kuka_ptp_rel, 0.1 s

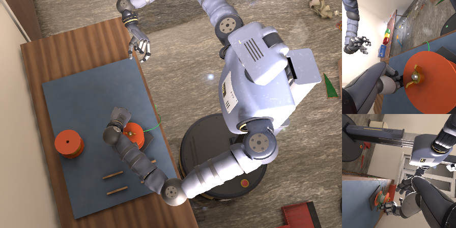R joints 64 77 -75 93 -28 83 15, 437 -287 1010, 40 75 -53, -86 51 8, 37, tips 15 21 124, 24 72 126, 6 73 126, -10 40 66, -22 39 60. L joints 70 19 -81 74 -73 59 86, 548 -55 901, 30 -27 -91, 63 78 -2, 0, tips 17 -47 124, 25 -52 126, 7 -47 125, -10 -43 56, -22 -41 51. Torso joints 714. Base. Camera 429 506 2355, -7 -36 -93, -99 15 1

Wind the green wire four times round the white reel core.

R: GRIP(36.1)
L: PTP_REL {A1 -0.56, A2 0.68, A3 -0.04, A4 2.62, A5 -0.19, A6 0.11, A7 -2.08}
